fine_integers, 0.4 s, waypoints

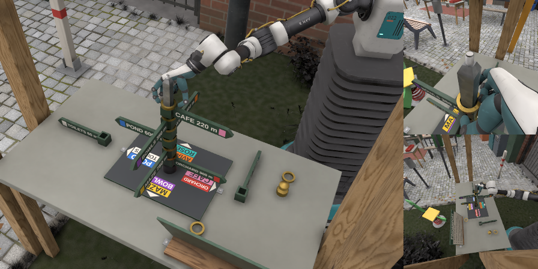R 483 -754 335, 56 -7 -82, -17 -99 -3, 38, tips 14 11 114, 15 83 115, 6 44 71, -10 41 62, -21 40 57. Base. Camera 1387 -584 1187, -68 -4 -73, -11 99 4
48267,-75447,33458,29691,-2634,9226,3808,1398,1057,11415,1489,8333,11506,616,4399,7090,-985,4050,6159,-2137,3971,5691,0,0,0

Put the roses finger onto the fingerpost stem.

46900,-74390,35567,29644,-2850,8934,4004,1432,909,11431,1481,8340,11497,615,4409,7336,-980,4037,6491,-2117,3933,5988,2,-5,-3
